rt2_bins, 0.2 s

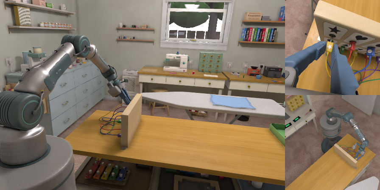R 565 -485 922, -24 -52 -82, -91 42 0, 19. Base. Camera -684 -257 1382, 92 -24 -30, -24 -97 4

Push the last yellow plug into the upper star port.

0 125 120 128 126 127 126 254 128 128 128
